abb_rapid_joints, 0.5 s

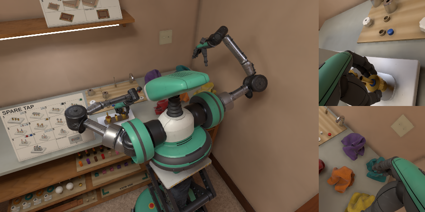R joints 52 108 11 113 113 -97 25, 331 -372 387, 0 0 -100, 100 0 0, 96, tips 15 -12 123, 21 106 124, 4 106 125, -13 107 122, -28 104 102. L joints 112 42 -101 126 64 -101 116, 452 124 82, 0 1 -100, -82 -57 0, 28, tips 16 -26 124, 23 -69 125, 6 -68 125, -10 -40 63, -21 -39 56. Torso joints 212. Base. Camera -436 380 920, 65 -39 -66, -51 -86 0
T_ROB_R: MoveAbsJ [51.6,107.7,10.7,112.5,112.6,-97.5,24.8], vmax, fine, tool0;
T_ROB_R: g_MoveTo 96.0;
T_ROB_R: Set_thumb [15.0,-12.1,123.1];
T_ROB_R: Set_index [21.1,105.7,124.2];
T_ROB_R: Set_middle [4.0,106.3,125.3];
T_ROB_R: Set_ring [-12.5,106.7,121.6];
T_ROB_R: Set_little [-28.1,104.4,102.2];
T_ROB_L: MoveAbsJ [112.1,42.2,-100.5,126.4,63.5,-100.6,116.4], vmax, fine, tool0;
T_ROB_L: g_MoveTo 27.9;
T_ROB_L: Set_thumb [15.6,-26.0,123.9];
T_ROB_L: Set_index [22.9,-69.4,125.0];
T_ROB_L: Set_middle [5.7,-68.5,124.8];
T_ROB_L: Set_ring [-9.9,-39.7,62.8];
T_ROB_L: Set_little [-20.8,-39.0,56.5];
Set_torso [211.6];
Set_base [0.0,0.0,0.0];

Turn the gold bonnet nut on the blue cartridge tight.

T_ROB_R: MoveAbsJ [51.6,107.7,10.6,112.5,112.5,-97.5,24.7], vmax, fine, tool0;
T_ROB_R: Set_thumb [14.9,-12.0,123.1];
T_ROB_L: MoveAbsJ [112.4,61.6,-101.5,132.1,62.9,-65.7,61.4], vmax, fine, tool0;
T_ROB_L: g_MoveTo 13.1;
T_ROB_L: Set_thumb [17.9,-54.1,114.0];
T_ROB_L: Set_index [22.2,-54.5,121.1];
T_ROB_L: Set_middle [6.0,-54.0,119.1];
T_ROB_L: Set_ring [-9.8,-39.7,58.8];
T_ROB_L: Set_little [-20.8,-39.7,52.6];
